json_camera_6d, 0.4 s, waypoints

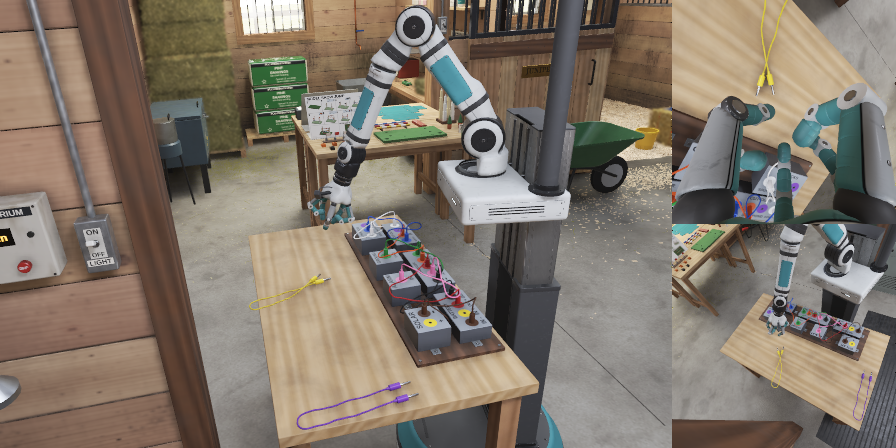R -28 -8 1662, -30 84 46, 12 -44 89, 45, tips 0 -31 146, 26 -8 109, 18 25 146, -18 25 147, -26 -8 108. Base. Camera 891, -5 -91 -42
{"arm": {"position": [-0.028, -0.008, 1.662], "rotation": [-0.946, -0.324, -0.036, 0.118, -0.442, 0.889], "gripper": 0.045, "thumb": [0.000, -0.031, 0.146], "index": [0.026, -0.008, 0.109], "middle": [0.018, 0.025, 0.146], "ring": [-0.018, 0.025, 0.147], "little": [-0.026, -0.008, 0.108]}, "base": [0.000, 0.000, 0.000]}

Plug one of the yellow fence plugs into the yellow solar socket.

{"arm": {"position": [-0.076, 0.059, 1.659], "rotation": [-0.941, -0.326, -0.092, 0.210, -0.775, 0.596], "gripper": 0.046, "thumb": [0.000, -0.032, 0.146], "index": [0.026, -0.008, 0.109], "middle": [0.018, 0.025, 0.146], "ring": [-0.018, 0.025, 0.147], "little": [-0.026, -0.008, 0.109]}, "base": [0.000, 0.000, 0.000]}
